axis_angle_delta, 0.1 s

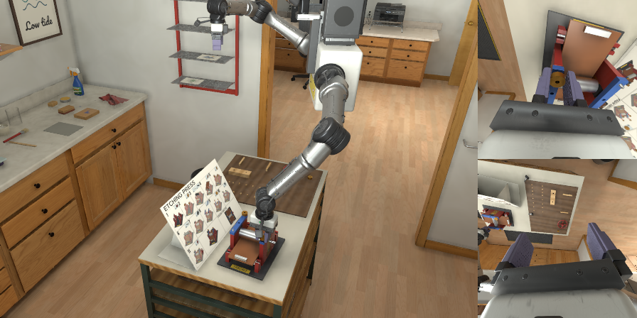R 544 -87 699, 0 0 -100, 0 -100 0, 94. L 307 647 159, 1 0 -100, 94 -35 1, 25. Base. Camera 345 1841 1195, 4 -86 -50, -100 -5 1

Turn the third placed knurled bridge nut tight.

right position: 0.0 0.0 0.0
left position: 0.0 -0.1 0.0; rotation: 0.00 0.00 -1.00 27.9; gripper: 0.0
base: 0.0 0.0 0.0
